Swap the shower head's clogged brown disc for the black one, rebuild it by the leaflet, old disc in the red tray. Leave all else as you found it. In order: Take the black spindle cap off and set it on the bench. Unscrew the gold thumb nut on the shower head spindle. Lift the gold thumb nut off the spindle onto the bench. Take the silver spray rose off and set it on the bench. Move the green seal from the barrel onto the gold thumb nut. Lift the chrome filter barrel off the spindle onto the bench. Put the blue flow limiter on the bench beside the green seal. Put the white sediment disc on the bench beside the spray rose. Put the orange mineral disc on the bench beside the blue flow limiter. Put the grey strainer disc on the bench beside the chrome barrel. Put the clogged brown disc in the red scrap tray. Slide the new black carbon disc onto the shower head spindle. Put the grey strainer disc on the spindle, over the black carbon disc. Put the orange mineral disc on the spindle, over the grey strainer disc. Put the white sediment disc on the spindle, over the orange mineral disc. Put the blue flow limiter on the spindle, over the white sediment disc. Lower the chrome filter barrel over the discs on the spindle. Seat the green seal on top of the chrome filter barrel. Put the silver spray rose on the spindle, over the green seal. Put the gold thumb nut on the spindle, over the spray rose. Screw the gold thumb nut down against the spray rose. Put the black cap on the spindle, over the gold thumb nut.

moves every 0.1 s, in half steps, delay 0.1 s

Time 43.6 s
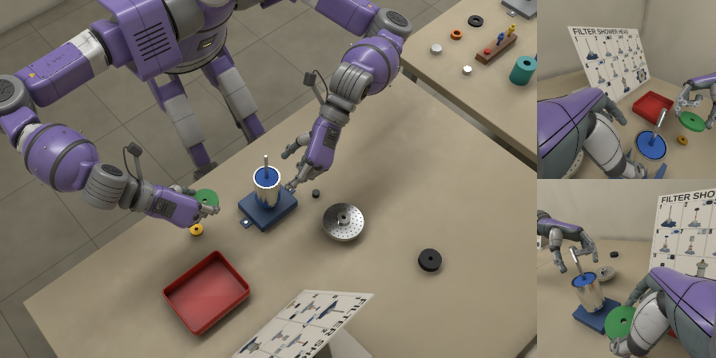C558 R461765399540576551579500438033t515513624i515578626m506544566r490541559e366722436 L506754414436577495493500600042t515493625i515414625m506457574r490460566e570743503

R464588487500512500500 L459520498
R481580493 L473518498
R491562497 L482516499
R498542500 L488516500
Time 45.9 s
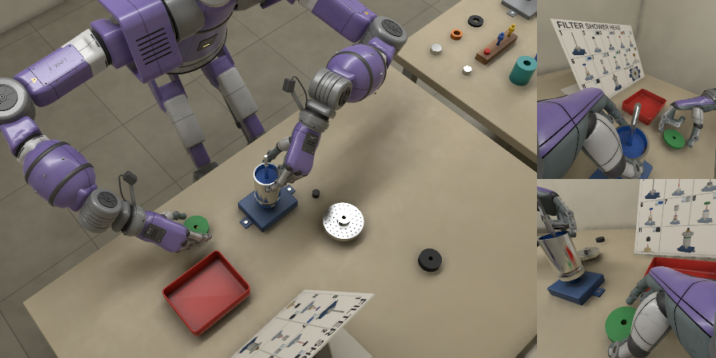C558 R456782397542576549575500434041t515508624i515586626m506543574r490541565e365723437 L498753413436577495493500600036t515489624i515420625m506456568r490460560e567742499

R518458501500496500500t500501500i500499500 L500416500
R533458501500492500500t500505500i500495500m500500498r500500499 L500414500
R543458502500490500500t500499500i500499500m500501500r500499500 L500414500
R545464501500490500500t500504500i500495500m500500499r500500499 L500416500
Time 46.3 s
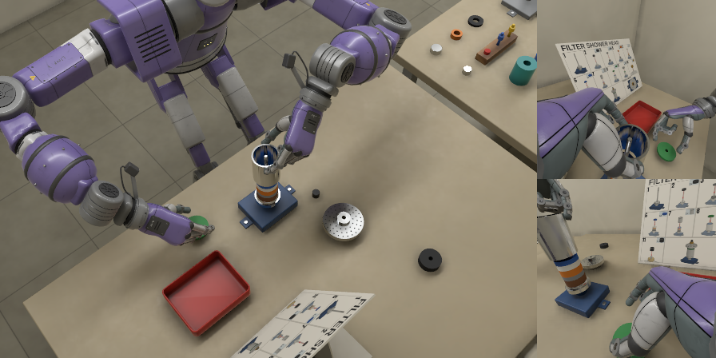C558 R461773397540576550578500437034t515513624i515581626m506544573r490541565e368721434 L498735414436577495493500600036t515489624i515420625m506455566r490459559e567732494

R545464501500490500500t500499500i500501500m500500501r500500501 L500414500
R545464501500490500500e528492473 L504418501e495470491
R547462501500490500500 L523434521e510458511
R545468501500490500500 L547464542
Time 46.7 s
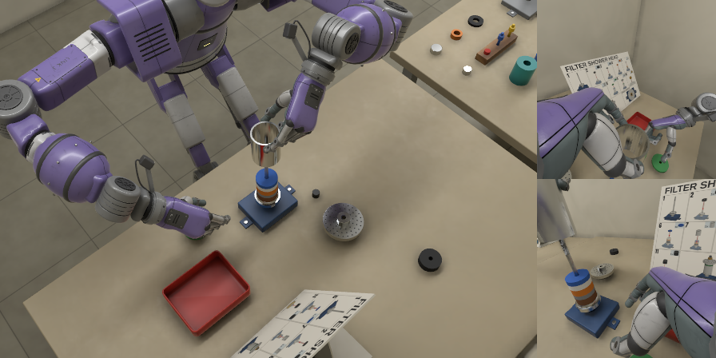C558 R471765398536576553582500443034t515513624i515581626m506544574r490540566e375718428 L499717414436577495493500600036t515489624i515420625m506455566r490459559e566722493

R547464503500490498500 L561502554
R545464503500490500500 L561542554
R545464501500492500500 L551570543
R547464501500492500500 L542586534
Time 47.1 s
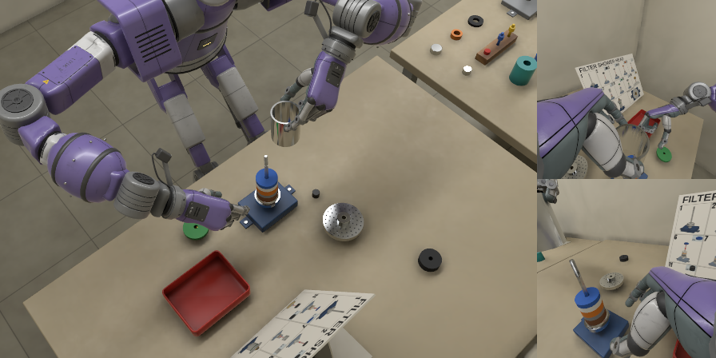C558 R481757398532577556587500450034t515513624i515581626m506544574r490540566e383714422 L511720425436577495493501600036t515489624i515420625m506455566r490459559e575728506

R546472511500490500500 L535592531
R545480519500490498500 L533596531
R541494530 L533596529e512546565
R532508540500498500500 L532594527502500500500e510538567
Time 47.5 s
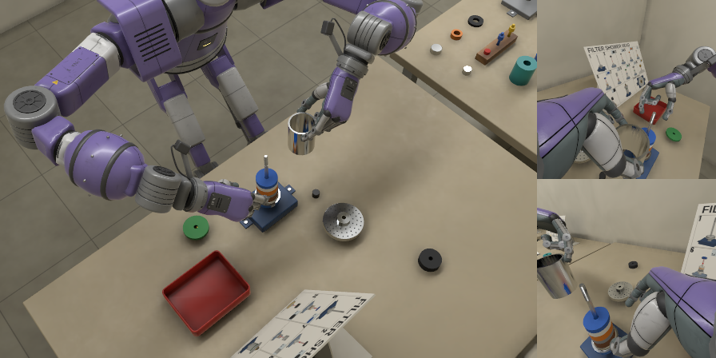C558 R490752402529576558590500456034t515513624i515581626m506544574r490540566e389712418 L519740432436577495493501600036t515489624i515420625m506455566r490459559e578740521

R524516541 L533596529
R520518535 L530596528
R512518526 L521590519
R507516519 L512582510
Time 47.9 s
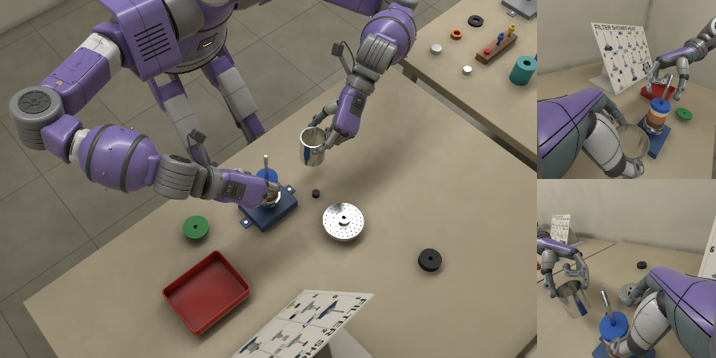C558 R495755410528577558590500456034t515513624i515581626m506544574r490540566e391711418 L525761438436577495493500600036t515489624i515420625m506455566r490459559e578748533

R506516513 L505564503
R505516509 L502542502
R503510506 L500520500
hold
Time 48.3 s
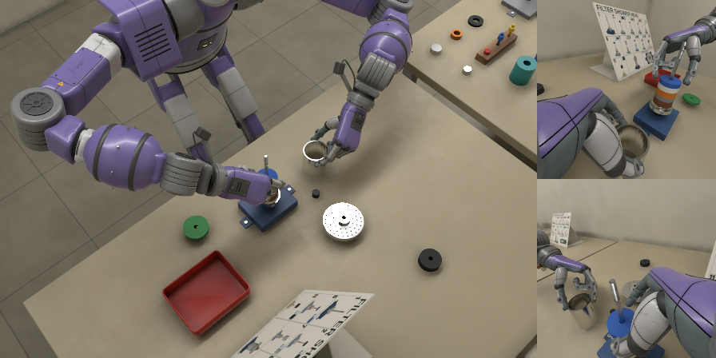C558 R497758412528576558590500456034t515513624i515581626m506544574r490540566e391712418 L526773439436577496493500600036t515489624i515420625m506455566r490459559e577752536

hold
hold
Rt500505500i500496500 Lt500496500i500503500
Ri500495500 Lt500499500i500501500
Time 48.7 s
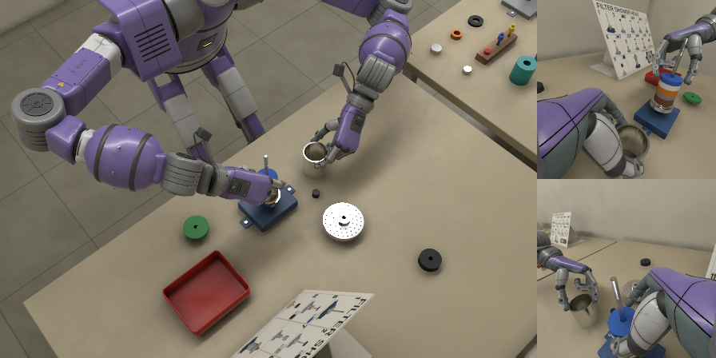C558 R497758413528576558590500456034t515513624i515581626m506544574r490540566e391712418 L526773439436577496493500600036t515489624i515420625m506455566r490459559e577752536

Ri500495500 Lt500501500i500499500
Rt500504500i500495500 Lt500502500i500499500
Ri500494500 Lt500502500i500498500
Rt500504500i500498500 Lt500503500i500497500
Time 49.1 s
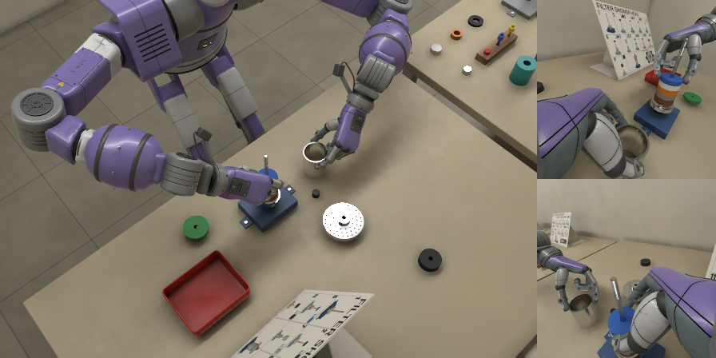C558 R497758413528576558590500456026t515518624i515575626m506544574r490540566e391712418 L526773439436577496493500600039t515491624i515418625m506455566r490459559e577752536

Rt500503500i500496499r500500499 Li500497500
Rt501505500i501494499m500500497r500500497 Lt500501500i500497500m500501503r500501503
Lm500501505r500501505
Rt500506499i500493499m500500497r500500497 Li500498500m500500506r500501506
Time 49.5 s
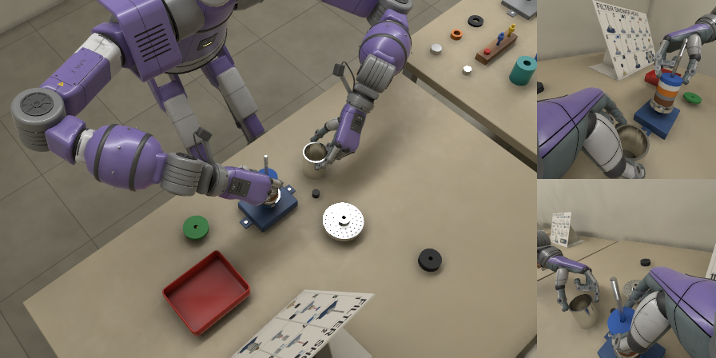C558 R497758412528576558590500456026t515518625i515574625m506544572r490541564e391712418 L526773439436577496493500600042t515493624i515415625m506456569r490460561e577752536

R500490500t500507499i500494499m500500497r500500497 L500498500m500500505
R500468500m500500497 L500490500
R500444500m500500497r500501497 L500480500r500500501
R500426500 L499472496
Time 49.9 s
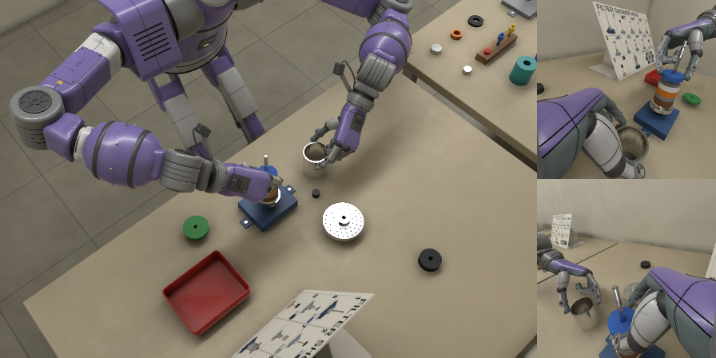C558 R497752412528576558590500456025t515518624i515574625m506544568r490541561e391710418 L526771439436577496493500600042t515493624i515414625m506456574r490460565e577751535

R500412500 L495464491t500496500i500505500r500500501
R500410500t500506499m500500498 L487464480
R489420494 L483468468t500496500i500505500
R465438481 L480474463t500499500e495490452
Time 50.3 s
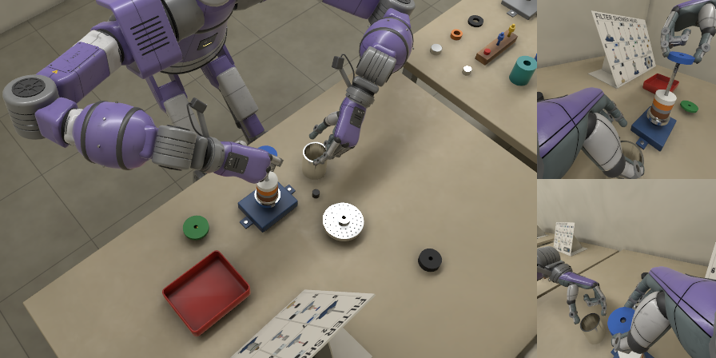C558 R496733412528577558590500456025t515518624i515574625m506544566r490542559e390703420 L524763435436577496493500600037t515489624i515418625m506456574r490460566e577750529

R440468467500502500500 L478476459t500495500i500506500m500500498r500499498e493492451
R423506459500508500500 L475476457t500498500i500501500m500500501r501500500e490492449
R418540456500514500500 L476478459i500499500m500500501e489492451
R421564457500518500500 L476478459r500500501e487490451
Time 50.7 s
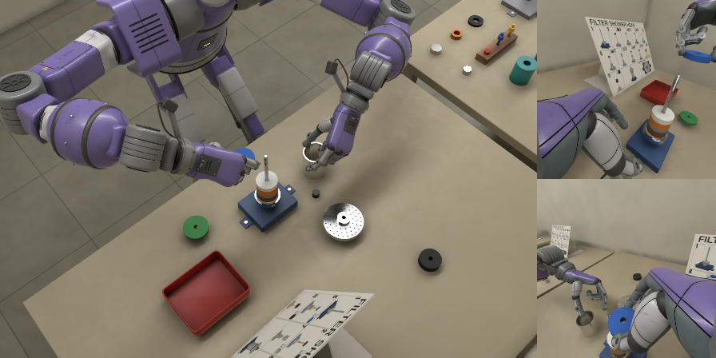C558 R481733404532577556587500451025t515518624i515574625m506544566r490542559e380708425 L519758426436577496493499600033t515486624i515421625m506456574r490460566e575748518

R428574462500522500500 L476480459e485490454
R430576466500524500500 L474482459
R432576466500524500500 L468486464
R430578464500524502500 L461494471
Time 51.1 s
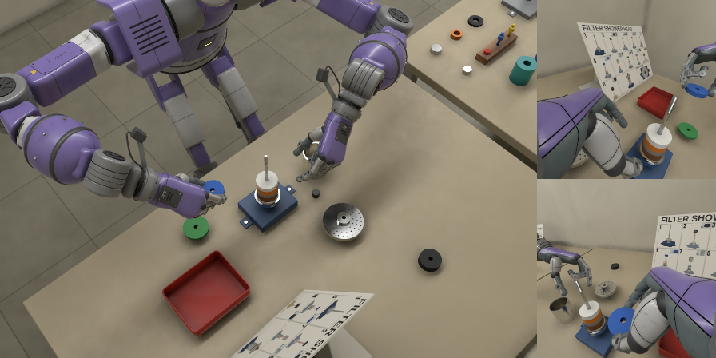C558 R466749395541576550577499437025t515518624i515574625m506544566r490542559e369717433 L513754417436577496493499600034t515487624i515419625m506456575r490460566e571746508

R428580464500524502500 L454504479
R430576464500524500500 L454512489
R432576466500524500500 L459516496
R434578467498524500500 L465516497
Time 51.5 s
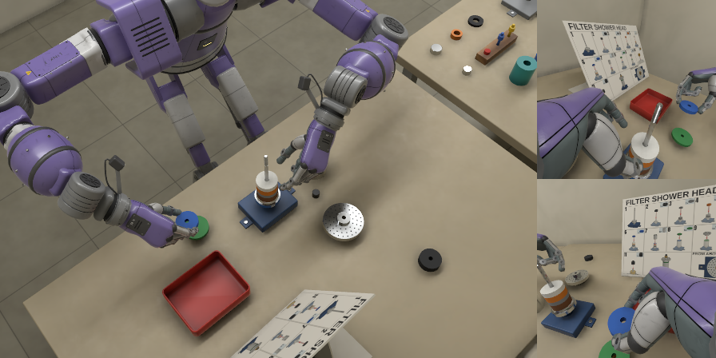C558 R451766387550576542565500424025t515518624i515574625m506544566r490542559e362724441 L504756414436577496493500600034t515487624i515419625m506456575r490460566e568747502

R441582470498520502500 L471516498
R461584480500512502500 L482516499
R478578489500506500500 L488514500
R493554495 L490512500
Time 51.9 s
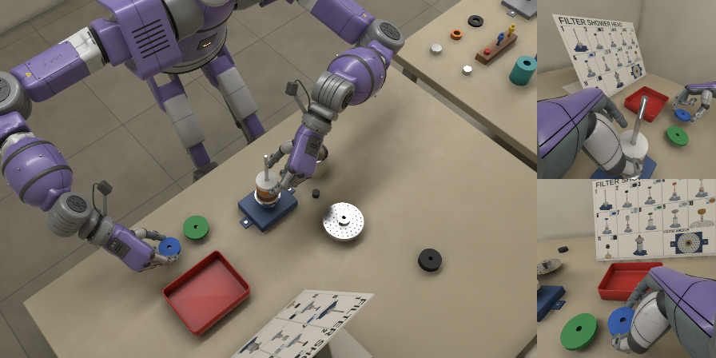C558 R442784382553576537556500417025t515518624i515574625m506544566r490542559e362726442 L499760414436577496493499600034t515487624i515419625m506456575r490460566e566749501

R498530498 L492510499
hold
R500504500
hold
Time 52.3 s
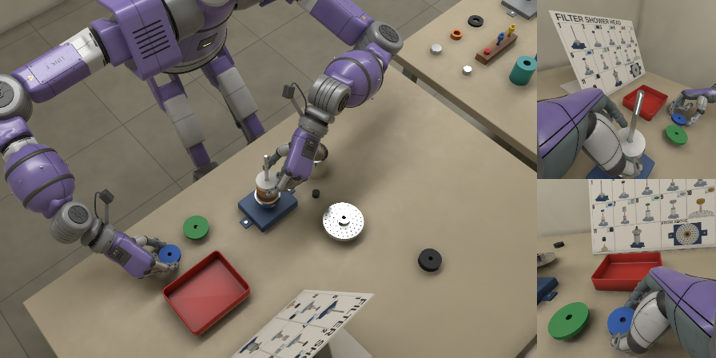C558 R442787382554576536556500417026t516518624i515574625m506544566r490542559e362725441 L498761414436577496493500600034t515487624i515419625m506456575r490460566e565750500

hold
Rt499504500i500497500 Lt500495500i500505500
Rt500501500i500499500
Rt500499500i500501500 Lt500495500i500505500
Rt500498500i500502500 Lt500496500i500505500
Rt500498500i500503500 Lt500499500i500501500
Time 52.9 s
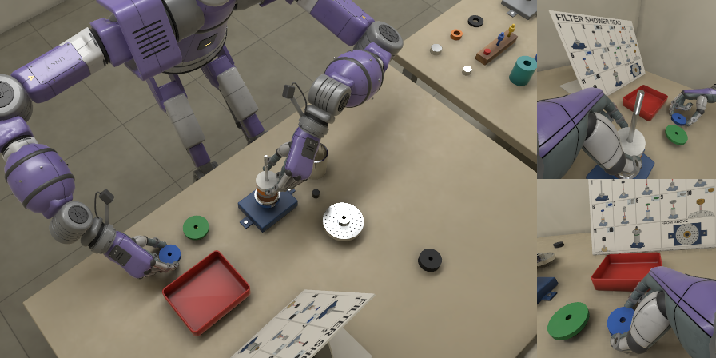C558 R442787382553576536556500417027t516517624i515574625m506544566r490542559e362725441 L498761414436577496493500600028t515483625i515424625m506456575r490460566e565750500

Rt499497500i499504500 Lt501495499i501505499m500500498r500500498
Rt499495500i500507500m500500502r500499502 Lm500500497r500500497
Rt498494500i499508500m500500505r500499504 Lt500494499i500506499m500500497
Ri500508500m500500506r500499505 Lm500500497r500500497
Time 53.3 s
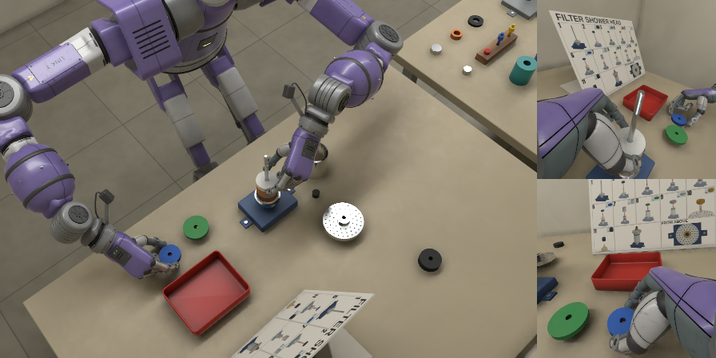C558 R442787382554576536556500417032t517514624i515578625m506544567r490541560e362725441 L498761414436577496493500600026t515482624i516425625m506456572r490459564e565750500

Rt497496500i499505500m500500505r500500504 Lm500500497r500500497
R500498502m500500504r500500503 L500492500m500500497
R500486502 L500472500m500500497r500499498
R507470503t499501500 L498446500e506468489
